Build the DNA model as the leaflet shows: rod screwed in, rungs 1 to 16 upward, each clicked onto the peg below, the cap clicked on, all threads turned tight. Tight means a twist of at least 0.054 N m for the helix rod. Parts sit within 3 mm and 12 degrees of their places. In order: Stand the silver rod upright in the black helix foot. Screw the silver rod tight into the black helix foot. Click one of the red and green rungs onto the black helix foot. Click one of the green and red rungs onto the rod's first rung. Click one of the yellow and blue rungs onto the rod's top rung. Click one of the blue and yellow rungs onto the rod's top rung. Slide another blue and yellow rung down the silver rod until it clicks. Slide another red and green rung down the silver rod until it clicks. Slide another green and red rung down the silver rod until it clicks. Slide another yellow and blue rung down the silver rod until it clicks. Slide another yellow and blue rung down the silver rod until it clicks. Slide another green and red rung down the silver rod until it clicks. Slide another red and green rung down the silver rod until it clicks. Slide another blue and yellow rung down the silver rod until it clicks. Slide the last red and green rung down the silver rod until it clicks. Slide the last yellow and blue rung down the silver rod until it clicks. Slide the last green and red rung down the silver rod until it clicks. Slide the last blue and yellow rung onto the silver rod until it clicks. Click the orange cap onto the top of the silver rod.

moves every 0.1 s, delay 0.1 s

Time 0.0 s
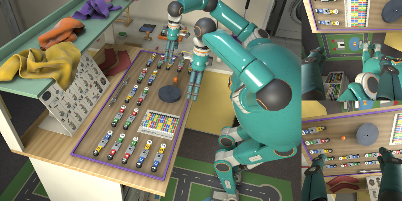C542 R527680544500600500464501407126t500425646i512574647m488574647e578634598 L542657448500600500536500593126t500575645i512426647m488426647e586621390

hold
B502503501
B506509504
B512517508
B517525511
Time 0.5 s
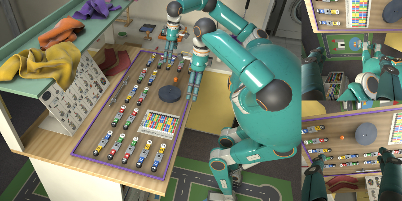C542 R525680542500600500464500407126t500425646i512574647m488574647e576634596 L541657446500600500535500593126t500575645i512426647m488426647e585621389

B519529513
B519529513
B517525511
B513519509
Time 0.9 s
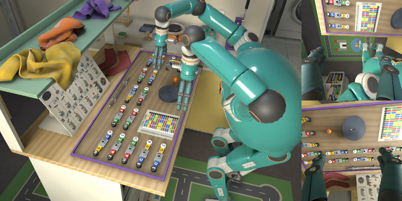C542 R510680528501600501468501405126t500425646i512574647m488574647e561634585 L530657432500600501532499595126t500575645i512426647m488426647e577621379

B508512505
hold
hold
hold
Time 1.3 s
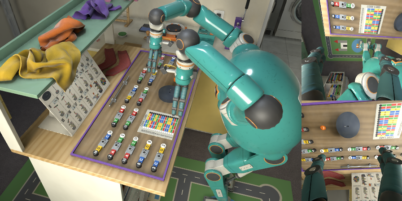C542 R506680524501600501469501405126t500425646i512574647m488574647e553634580 L526657428500600501531499595126t500575645i512426647m488426647e573621373

hold
hold
hold
hold
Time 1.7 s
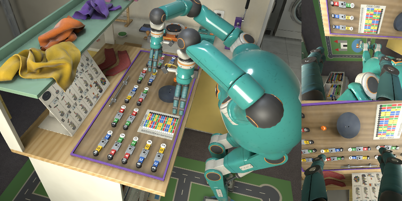C542 R506680524500600501469501405126t500425646i512574647m488574647e554634580 L527657428500600500531500595126t500575645i512426647m488426647e574621374

hold
R500495500e495507501 L500496500e490504495
R501486500500500501500e491513500 L501488500500500501500e479505490
R500479499e490510498 L501480499e478499490
R500474500e492503494 L501474499e483490494
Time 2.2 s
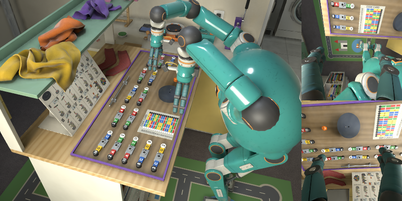C542 R506677524500600500469500405126t500425646i512574647m488574647e552637580 L527654428499600501531500595126t500575645i512426647m488426647e569623372

R501472500501500500500e494498492 L501473500500500500500e490483498
R501477500e496497492 L500477500e496480500
R500484500e498498493 L499482500e499479500
R498492501500500499500e500498495 L498489501500500499500e500480498
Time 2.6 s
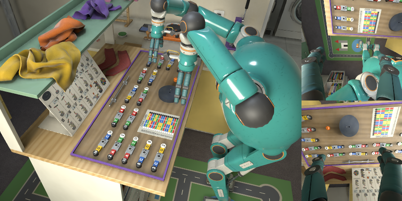C542 R507665524499600501469501405126t500425646i512574647m488574647e549636577 L528643428499600501531500595126t500575645i512426647m488426647e565616370

R498500501e500501498 L498498501e497490499
R499503500 L498502501e497499499
hold
hold
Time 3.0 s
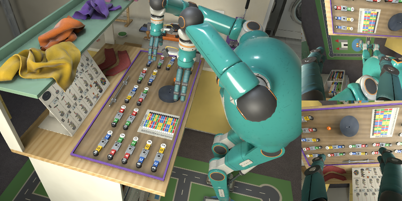C542 R506664524501600501469501405126t500425646i512574647m488574647e549637576 L527641428500600500531499595126t500575645i512426647m488426647e564611370

hold
hold
L499500499
R500500500 L495500499502501500500
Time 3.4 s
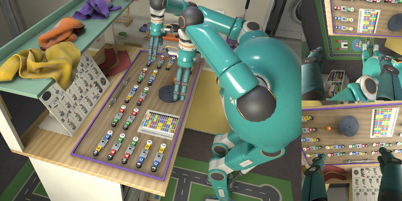C542 R506664524500600501469501405126t500425646i512574647m488574647e549636576 L527641429500600501531499595126t500575645i512426647m488426647e564611370

L491501498505502499500
L487503497508503499500e493513493
L482504497510503500500e492516492
L478505498511504500500e488520493
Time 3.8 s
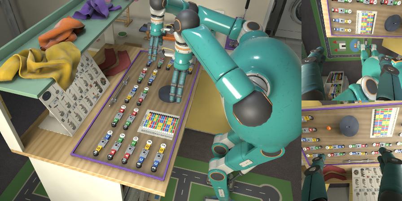C542 R506664524500600501469501405126t500425646i512574647m488574647e549636576 L523641428501600508533492594126t500575645i512426647m488426647e562615368

L474508499513505499500e483525494
L469510500514506500500e480528494
L466513503514508500500e476529497
L463517508514509500500e472530502
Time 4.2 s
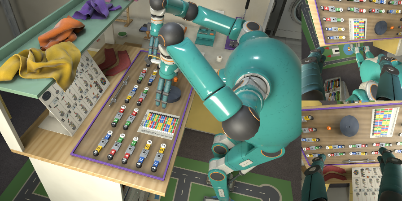C542 R506664524500600501469501405126t500425646i512574647m488574647e549636576 L512645428503596527540474588126t500575645i512426647m488426647e555626365

L460523514514510500500e469533506
L459525521513512501500e466531512
L459527529512513501500e463529519
L461530537510514502500e460527526
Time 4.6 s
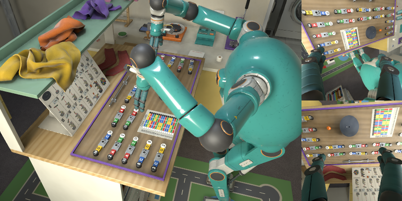C542 R506664524500600501469501405126t500425646i512574647m488574647e549636576 L495654434509588546552456573126t500575645i512426647m488426647e541639368

L464532546508515503500e461522532
L468533553506517504500e461517539
L472531559503518506500e464509544
L477532564500518507500e467505549
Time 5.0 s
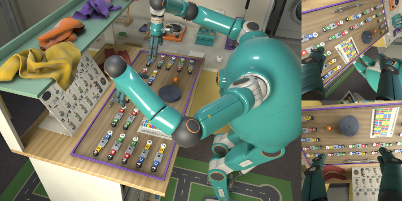C542 R506663524500600501469501405126t500425646i512574647m488574647e549636576 L480666450518583554567450555126t500575645i512426647m488426647e523650383

L483528565498519509500e471501553
L488526565497520511500e475496555
L492523562495520512500e480491557
L495520559493520513500e486487557
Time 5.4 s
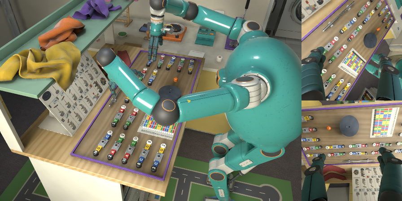C542 R506664524500600501469501405126t500425646i512574647m488574647e549636576 L471681482524586545587460529126t500575645i512426647m488426647e510650406

L497515553492519515500e491483554
L497513547491518515500e496483552
L497508541491517516500e500482547
L496503536491516516500e504482543
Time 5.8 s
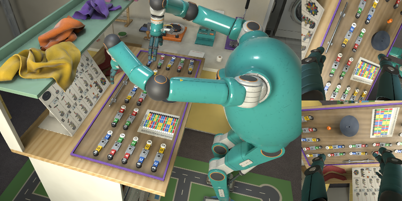C542 R506664524500600501469501405126t500425646i512574647m488574647e549637576 L469690506517595528598481504126t500575645i512426647m488426647e505644431

L496500530491515515500e506483540
L496498526491513514500e508484535
L496497521492511512500e509487528
L497495516494509510500e508488521
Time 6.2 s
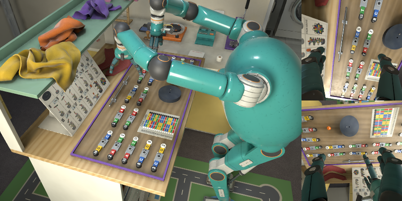C542 R506664524500600501469501405126t500425646i512574647m488574647e549636576 L468691519499599512598503482126t500575645i512426647m488426647e508636449

L497494512495507508500
L498497508496505506500
L499498505
L499499501500501501500
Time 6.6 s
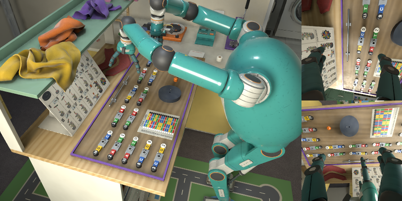C542 R506664524500600501469501405126t500425646i512574647m488574647e549636576 L466689525488599505595513470126t500575645i512426647m488426647e511633458

L500500500
hold
hold
R501499501500494500500t500504500i500496500m500496500e502495502 L499503501t500496500i500504500m500504500
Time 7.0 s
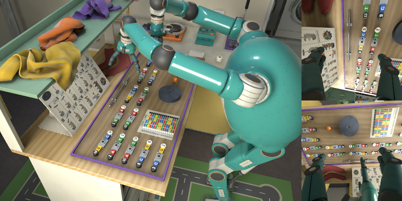C542 R506664524500600501469501405126t500425646i512574647m488574647e549636576 L466689525487599505594514469126t500575645i512426647m488426647e511633458

R503497501500486500500t500512500i500488500m500488500e505489505 L498507501t500488500i500512500m500512500
R505494500500476500500e509477506 L497508501t500488500i500512500m500512500
R506493500500468500500t500510499i500490499m500490499e512471507 L497509501t500490500i500511500m500511500
R508491501500463500500t500507500i500489500m500489500e513470507 L496511501t500493500i500511500m500511500
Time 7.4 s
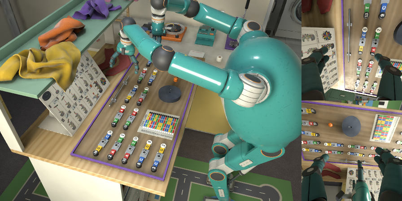C542 R507662524500600501490501401111t500435646i512563647m488563647e551631578 L465691526487599505594514469111t500565646i512437647m488437647e511634459

R508492501500460499500t500506500i500489500m500489500e514473505 L495517501t500495500i500511500m500511500e501504502
R508490501499460500500t500506500i500488500m500488500e513475503 L493517503t500495500i500511500m500511500e500510506
R508493502500460500500t500506500i500489500m500489500e508487504 L493522502t500494500i500511500m500511500e499515508
R508490501500460500500t500507500i500488500m500488500e505494503 L492520503t500492500i500511500m500511500e501513508
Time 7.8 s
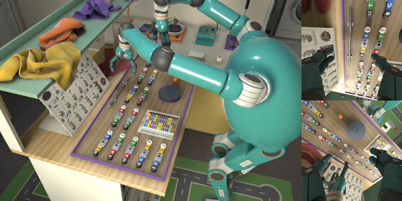C542 R510659524500600501540501408092t500443646i512552647m488552647e557619580 L463696526487599505594514469093t500558646i512448647m488448647e511638461

R508491501500460499500t500508500i500488500m500488500e505493502 L493520503t500491500i500511500m500511500
R508492501500460500500t500509500i500488500m500488500e505494503 L493522503t500491500i500512500m500512500
R508491501500460500500t500509500i500488500m500488500e506493503 L493520502t500491500i500512500m500512500
R508491501500460500500t500509500i500488500m500488500e506493503 L493518502t500491500i500512500m500512500
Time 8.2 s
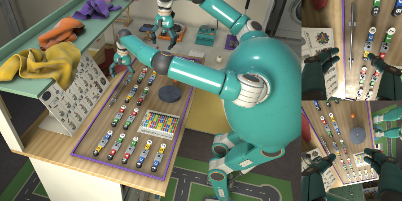C542 R514655525500600500589500455066t500453646i512536647m488536647e559616581 L460707528487599505594514469067t500547646i512463647m488463647e512644465

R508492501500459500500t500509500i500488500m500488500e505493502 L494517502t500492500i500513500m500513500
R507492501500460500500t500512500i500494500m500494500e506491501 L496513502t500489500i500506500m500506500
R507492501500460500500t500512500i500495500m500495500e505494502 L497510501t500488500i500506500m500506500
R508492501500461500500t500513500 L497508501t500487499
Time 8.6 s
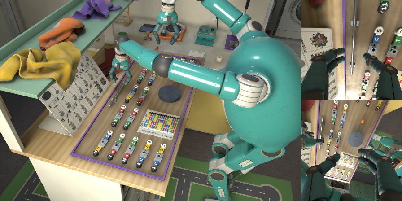C542 R517651525500600500600500507044t500463646i512524647m488524647e562613582 L458714528487599505594514469045t500538646i512476647m488476647e513649468

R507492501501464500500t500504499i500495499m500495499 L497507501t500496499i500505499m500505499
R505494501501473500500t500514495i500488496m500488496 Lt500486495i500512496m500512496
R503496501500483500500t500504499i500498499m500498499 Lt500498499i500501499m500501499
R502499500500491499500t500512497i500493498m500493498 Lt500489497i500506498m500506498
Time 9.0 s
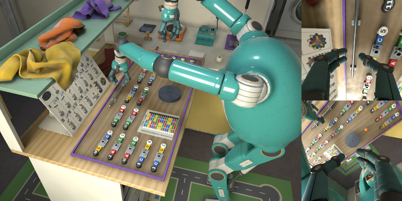C542 R521648526500600501579500562023t500477644i512517646m488517646e562614583 L457717529487599505594514469024t500524644i512483646m488483646e514651470

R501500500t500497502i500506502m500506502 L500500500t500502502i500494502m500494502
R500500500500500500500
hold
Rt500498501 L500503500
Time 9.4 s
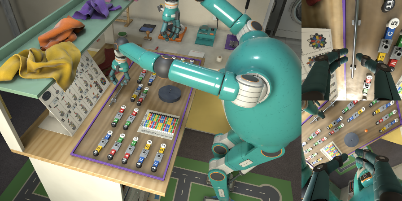C542 R521647526501600501573499568017t500482644i512516645m488516645e562614583 L457717529487599505594514469018t500519644i512484646m488484646e514651470

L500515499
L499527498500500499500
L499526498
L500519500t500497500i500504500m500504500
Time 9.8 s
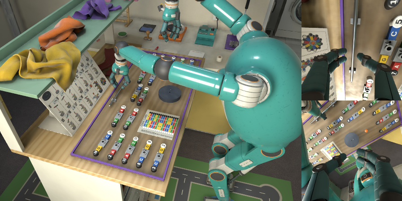C542 R521647526500600501574499568024t500478645i512520646m488520646e562614583 L456724528488599505594513470025t500522645i512480647m488480647e514655471

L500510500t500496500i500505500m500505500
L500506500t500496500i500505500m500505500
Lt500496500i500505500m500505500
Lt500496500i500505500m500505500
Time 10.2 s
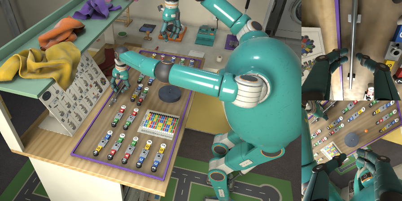C542 R521647526500600501574499568024t500478645i512520646m488520646e562614583 L457729528488599505594513470018t500519645i512483647m488483647e514658472

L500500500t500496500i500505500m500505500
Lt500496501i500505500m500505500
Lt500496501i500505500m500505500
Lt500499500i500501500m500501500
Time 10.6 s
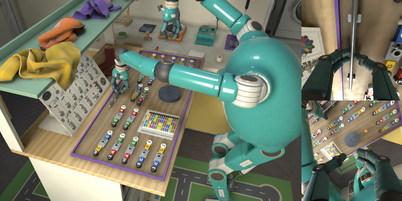C542 R521647526500600501574499568024t500478645i512520646m488520646e562614583 L457730528488599505594513470008t500514646i512489647m488489647e514658472

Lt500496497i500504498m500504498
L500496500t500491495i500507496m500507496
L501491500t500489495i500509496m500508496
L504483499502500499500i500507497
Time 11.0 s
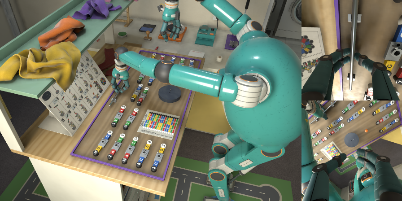C542 R521647526500600501574499568024t500478645i512520646m488520646e562614583 L457729528488599505594513470005t500513645i512491647m488491647e514658471

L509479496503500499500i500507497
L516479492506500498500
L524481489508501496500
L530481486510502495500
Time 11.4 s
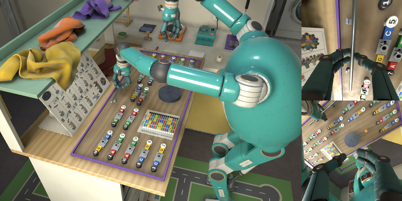C542 R521647526500600501574499568024t500478645i512520646m488520646e562614583 L461721527489599510594513470005t500513645i512491646m488491646e509651460

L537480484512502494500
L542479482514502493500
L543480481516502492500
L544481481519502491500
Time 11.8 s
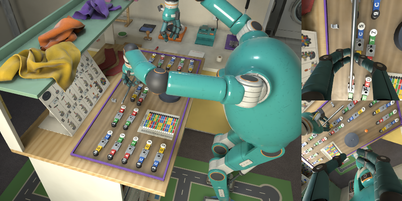C542 R521647526500600501574499568024t500478645i512520646m488520646e562614583 L476711520497596528595512470005t500513645i512491646m488491646e505645435

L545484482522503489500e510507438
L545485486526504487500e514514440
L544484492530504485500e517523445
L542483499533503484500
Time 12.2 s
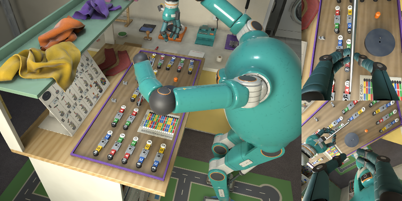C542 R521647526500600501574500568024t500478645i512520646m488520646e562614583 L496702513511581557595508469005t500512645i512491646m488491646e509647409

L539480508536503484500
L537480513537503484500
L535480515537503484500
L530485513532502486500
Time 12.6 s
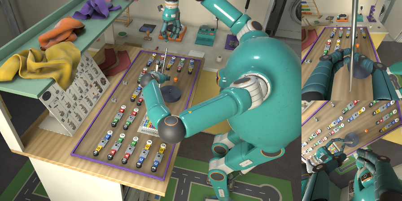C542 R521647526500600501574499568024t500478645i512520646m488520646e562614583 L512694515527546585595503469005t500512645i512491646m488491646e516665393

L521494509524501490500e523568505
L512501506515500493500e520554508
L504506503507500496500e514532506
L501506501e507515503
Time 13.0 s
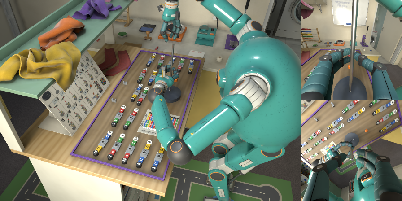C542 R521647526500600501574499568024t500478645i512520646m488520646e562614583 L523688520533501595595499467004t500512645i512491646m488491646e525693394

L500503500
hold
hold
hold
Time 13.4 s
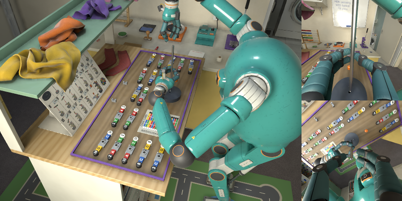C542 R521647526500600501574499568024t500478645i512520646m488520646e562614583 L524690520533499594594499467004t500512645i512491646m488491646e527697394

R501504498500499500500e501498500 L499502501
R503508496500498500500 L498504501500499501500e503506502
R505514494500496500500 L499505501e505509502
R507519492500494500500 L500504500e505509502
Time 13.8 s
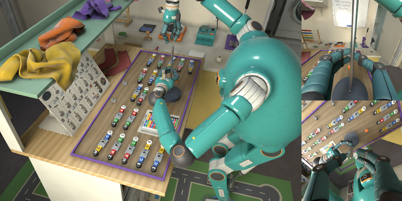C542 R522650525500600501572499569024t500478645i512520646m488520646e562614583 L523691520532499595595499468004t500512645i512491646m488491646e528698395

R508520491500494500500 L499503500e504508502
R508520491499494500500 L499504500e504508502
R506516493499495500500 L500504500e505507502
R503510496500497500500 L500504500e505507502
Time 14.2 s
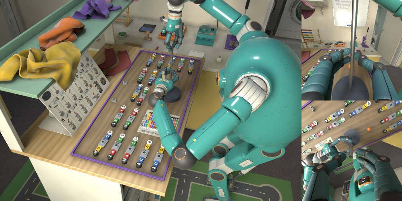C542 R525659521500600500565500576024t500478645i512520646m488520646e560618584 L523693520532499595595499468004t500512645i512491646m488491646e530702396

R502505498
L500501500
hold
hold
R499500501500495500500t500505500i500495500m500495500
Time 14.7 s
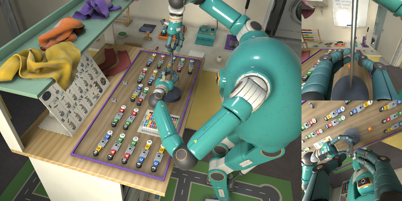C542 R526660520500600500564500577024t500478645i512520646m488520646e560619584 L523694520532499595595499468004t500512645i512491646m488491646e531703396

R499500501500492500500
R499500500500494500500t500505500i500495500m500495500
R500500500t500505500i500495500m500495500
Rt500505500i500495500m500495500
